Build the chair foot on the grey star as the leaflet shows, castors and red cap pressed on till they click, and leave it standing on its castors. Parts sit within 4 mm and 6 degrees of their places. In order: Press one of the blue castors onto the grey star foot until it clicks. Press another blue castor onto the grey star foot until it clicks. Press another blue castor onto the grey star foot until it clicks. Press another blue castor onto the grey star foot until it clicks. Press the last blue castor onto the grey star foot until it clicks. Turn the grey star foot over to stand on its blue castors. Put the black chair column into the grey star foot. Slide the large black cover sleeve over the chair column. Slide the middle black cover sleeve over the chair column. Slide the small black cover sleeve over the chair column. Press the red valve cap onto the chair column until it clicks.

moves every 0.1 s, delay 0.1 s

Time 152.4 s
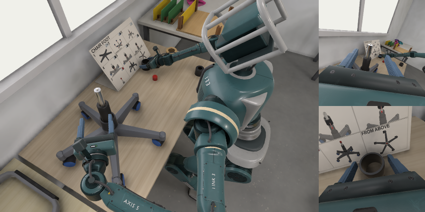C552 R475729524426551545552500585083e587676507 L452634343481504598598500519077e532633260

R500500500500500500460
R500500500500500500460
R500500500500500500490
R500499500500500500490
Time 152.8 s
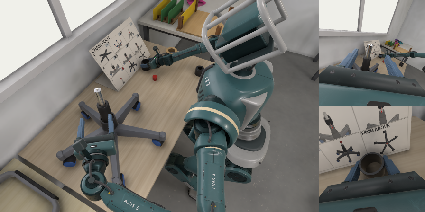C552 R475729524426551545552500585063e587676507 L452634343481504598598500519077e532633260

R500494500500500500490
R500488500
R500478500
R500471500
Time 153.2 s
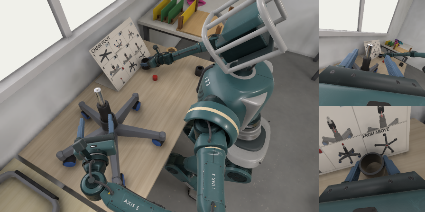C552 R475725524426551545552500585063e587675508 L452634343481504598598500519077e532633260

R500469500
R500474500
R500484500
hold
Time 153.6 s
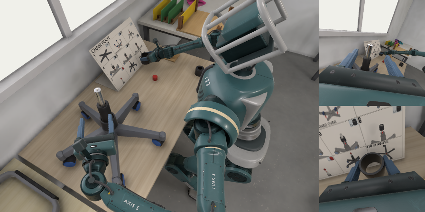C552 R475714524426551545552500585063e589669510 L452634343481504598598500519077e532633260

hold
hold
R498495495500499500500
R497488489500498500500
R495478479500496499500
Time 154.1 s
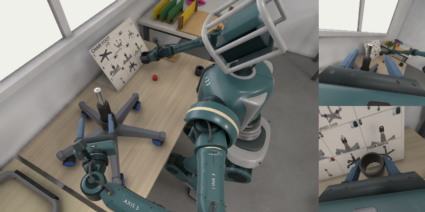C552 R475713524426550545552500585063e589668511 L452634343481504598598500519077e532633260

R493471472500494498500
R490464465499492498500
R489462461499492499500
R489461458499492499500
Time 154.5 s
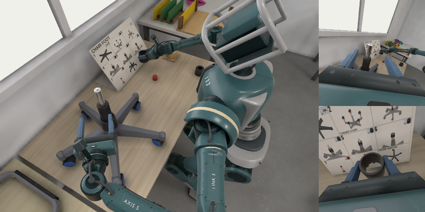C552 R472701513424552539545499589063e587664512 L452634343481504598598500519077e532633260

R489462458500491499500
R488462458500491499500
R488464457499491498500
R488464456499491498500
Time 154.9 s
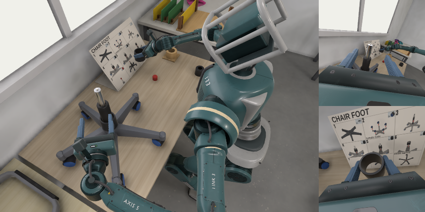C552 R468685495420553529534499594063e580660512 L452634343481504598598500519077e532633260

R488465455500491499500
R488465455500491500500
R488466455499490500500
R488466455499490500500
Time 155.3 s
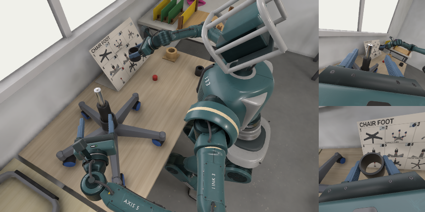C552 R463670477418555518521499598063e569655510 L452634343481504598598500519077e532633260

R488467454500490499500
R488468453500490500500
R487469452500490500500
R487469452500490500500
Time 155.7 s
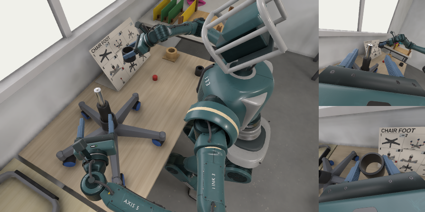C552 R458656457417555506507500600063e556648504 L452634343481504598598500519077e532633260

R487469451500490501500
R488471451499490501500
R488472451499490501500
R487472451500490501500
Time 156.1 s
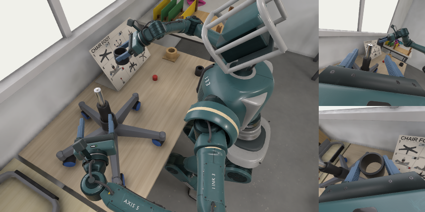C552 R453643436417555493492500600063e543641495 L452634343481504598598500519077e532633260

R487473450500490501500
R487474448500489502500
R487475448499489502500
R487477447499489502500
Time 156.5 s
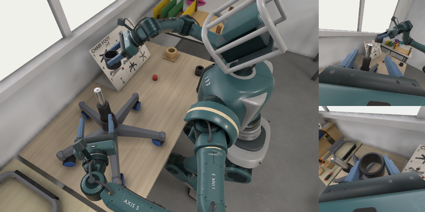C552 R448632415418554481477500597063e533633483 L452634343481504598598500519077e532633260

R487478447499489502500
R487480446499489503500
R488484448499489503500
R489492454500491503500
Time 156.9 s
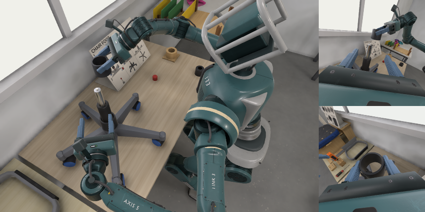C552 R443623393421552467462501593063e526627467 L452634343481504598598500519077e532633260

R491499464500493502500
R494507477500495501500
R497511489499497501500
R499509497
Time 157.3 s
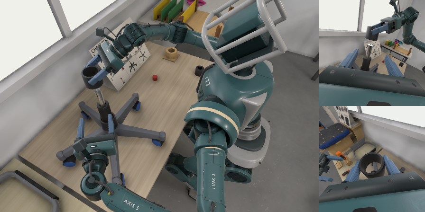C552 R440622377424550459452500588063e522626455 L452634343481504598598500519077e532633260

hold
hold
hold
hold
R501503500
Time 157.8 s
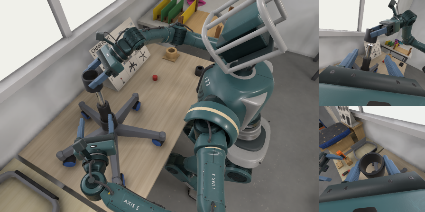C552 R439624376424549458452500587063e522628456 L452634343481504598598500519077e532633260

R503507500501500499500
R504514500
R504521500500500499500
R503530500
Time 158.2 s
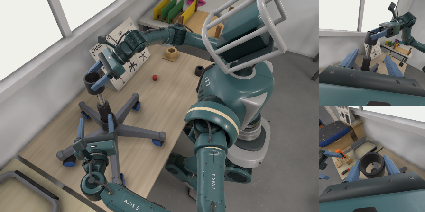C552 R441628376424550458452499587063e522629456 L452634343481504598598500519077e532633260

R501536500500500499500
R500539500
R500537500
R501530500
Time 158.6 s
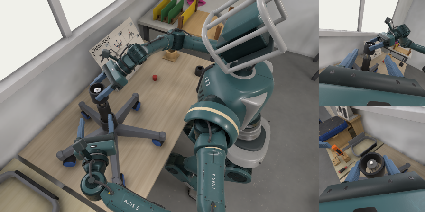C552 R441643376424550458452500588063e522637459 L452634343481504598598500519077e532633260

R501521500
R500515500
R500514500
R500517499
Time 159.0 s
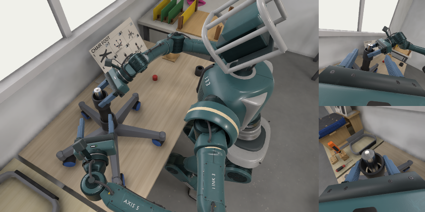C552 R441652376424550458452500588063e522643461 L452634343481504598598500519077e532633260

R500522500
R500527500
R500531500
R500531500
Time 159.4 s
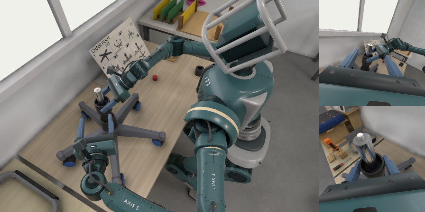C552 R441661376424550458452500587063e523648462 L452634343481504598598500519077e532633260

R500530500
R501523500
R501518500
R500512500
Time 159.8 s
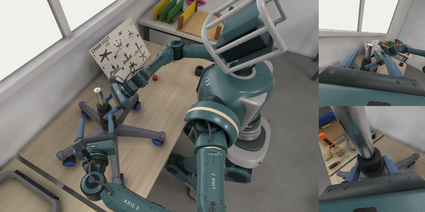C552 R441672376424550458452500588063e524655462 L452634343481504598598500519077e532633260

R500509500
R500505500
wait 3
R500502500
hold
R500501500501500500525
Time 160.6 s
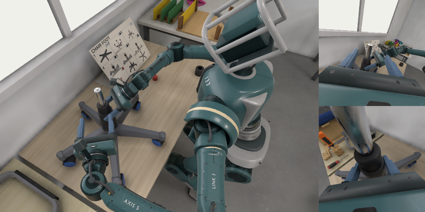C552 R441675376424550458452500588063e524657462 L452634343481504598598500519077e532633260

hold
hold
hold
hold
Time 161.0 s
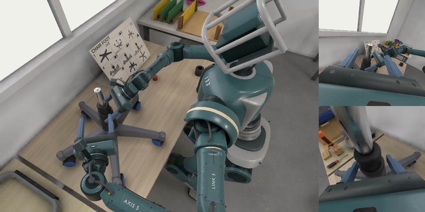C552 R441675376424550458452500588085e524657462 L452634343481504598598500519077e532633260

hold
hold
R503499501
R507497503
R515494508
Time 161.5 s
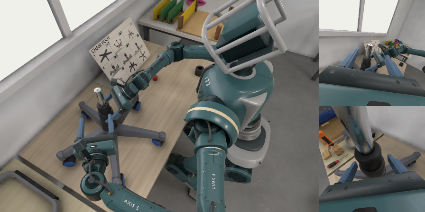C552 R442675376424550458452499588088e524657462 L452634343481504598598500519077e532633260

R523492513
R531491519500502499500
R536492524500504499495
R539497531500507500500
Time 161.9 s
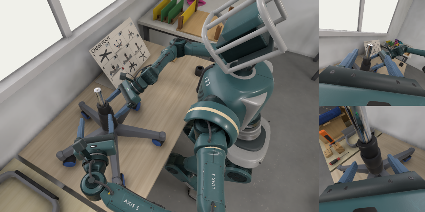C552 R452672383424551460453500588087e527656470 L452634343481503598598500519077e532633260

R539503536500510500500
R540507540500512499500
R540509542500514499500e524513526
R540511543500514499500
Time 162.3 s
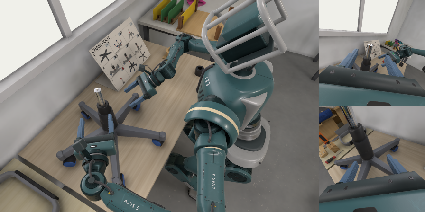C552 R469673398419551471466500594083e535659483 L452634343481503598598500519077e532633260

R538512543500514499500
R532513546500514499500
R524514548500513498500
R513515552500512498500
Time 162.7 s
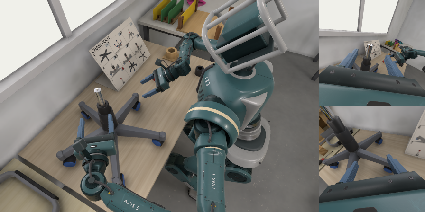C552 R483677417415551487485501599083e547664494 L452634343481503598598500519077e532633260

R505515555501511499500
R503515557501509499500
R506514556500507499500
R510513555500506499500
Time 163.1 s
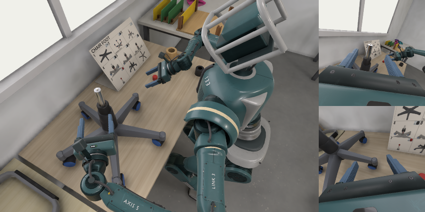C552 R485684440415553500500500600083e564664505 L452634343481503598598500519077e532633260

R513513554500505499500
R519513551500504499500
R526512549
R532511545499501500500
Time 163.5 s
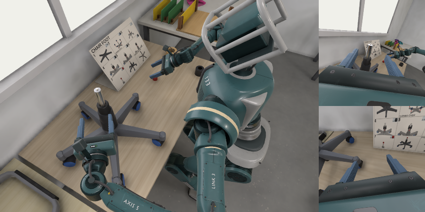C552 R492689462416554505506500600083e587660513 L452634343481504598598500519077e532633260

R535511542
R539511539
R541511536500499499500
R544511532500498499500
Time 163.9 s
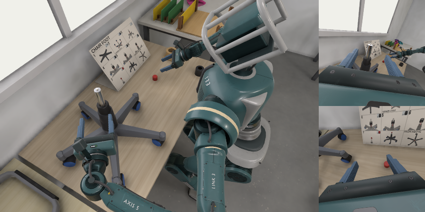C552 R507694480416554505506501600083e615650513 L452634343481503598598500519077e532633260

R547511528500498500500
R549511524500497500500
R550511521500497499500
R551512516500496500500
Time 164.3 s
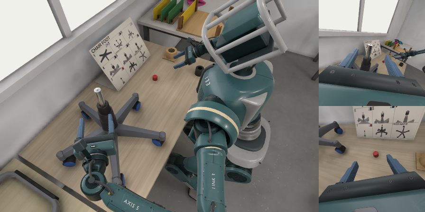C552 R527699491416555502502500600083e637636504 L452634343481503598598500519077e532633260

R552512509499495500500
R554513503499495500500
R554514500500494499500
R551515503500493500500e520489472
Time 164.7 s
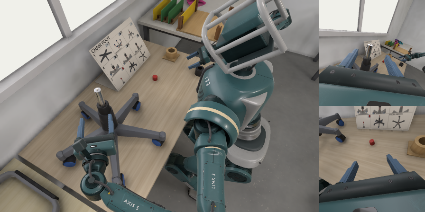C552 R550704495417555496495501600083e653628490 L452634343481503598598500519077e532633260

R549516510500492500500e511490482
R544517520500492500500e504495493
R540517527500491499500e498501503
R532516527500492499500
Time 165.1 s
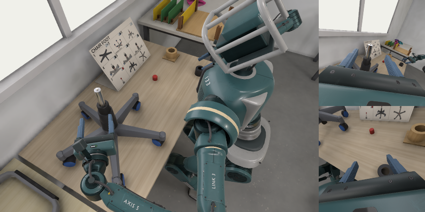C552 R570711501418555487484500599083e660625481 L452634343481503598598500519077e532632260

R525513523500493499500
R514507513
R505502505
hold
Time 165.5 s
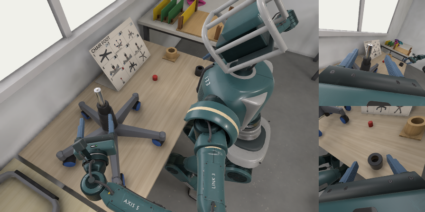C552 R578715509420556480476501597083e658627484 L452634343481504598598500519077e532633260

hold
R499500500
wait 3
R498503500
R495507501
R491512501
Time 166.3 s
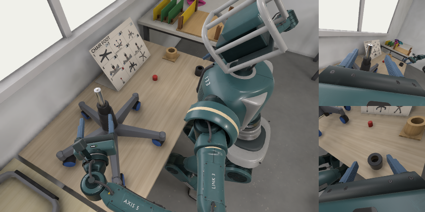C552 R578715509420556480477501597083e658627484 L452634343481504598598500519077e532633260

R488517501
R487519500
R487519500
R488517498
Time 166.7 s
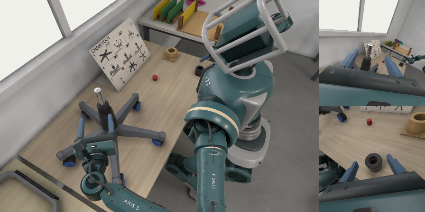C552 R573721509420556480476501597083e655632489 L452634343481504598598500519077e532633260

R489516498
R491514498
R493511498
R496506499
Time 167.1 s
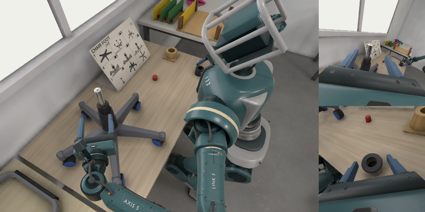C552 R569728508420556480476500597083e651637493 L452634343481504598598500519077e532633260

hold
hold
hold
R500500500500500500460
R500500500500500500460
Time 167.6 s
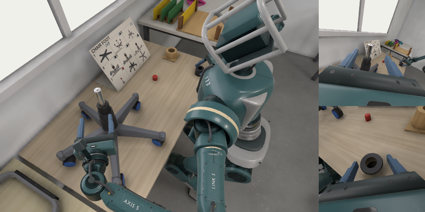C552 R568730508420556480477500597083e650638494 L452634343481504598598500519077e532633260

R500500500500500500460
R500500500500500500460
R500500500500500500460
R500500500500500500490
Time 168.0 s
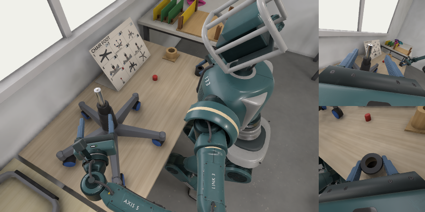C552 R568730508420556480477500597058e650638494 L452634343481504598598500519077e532633260

R500497500500500500490
R500492500500500500490
R500483500
R500474500
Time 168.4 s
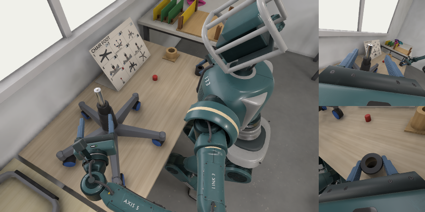C552 R568728508420556481477500597057e651637494 L452634343481504598598500519077e532633260

R500469500
R500470500
R500478500
hold
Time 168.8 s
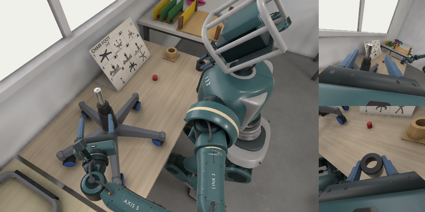C552 R568717508420556481477500597057e654630489 L452634343481504598598500519077e532633260

hold
R500500500
hold
hold
hold
